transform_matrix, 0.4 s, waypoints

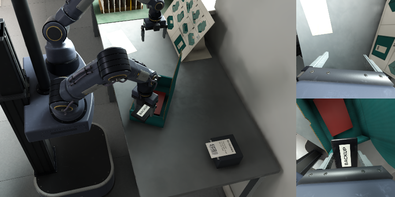R 391 -193 870, 0 0 -100, 67 -74 0, 74. L 559 264 892, 0 0 -100, 100 2 0, 110. Base. Camera 137 -1038 2037, 19 60 -78, 97 -25 4
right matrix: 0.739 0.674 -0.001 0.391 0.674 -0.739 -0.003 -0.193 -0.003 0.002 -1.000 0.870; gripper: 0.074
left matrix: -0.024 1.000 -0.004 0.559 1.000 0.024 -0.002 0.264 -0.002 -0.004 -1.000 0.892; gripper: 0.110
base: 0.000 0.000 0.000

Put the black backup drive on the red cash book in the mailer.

right matrix: 0.488 0.873 -0.003 0.470 0.873 -0.488 -0.001 -0.075 -0.003 -0.002 -1.000 0.859; gripper: 0.064
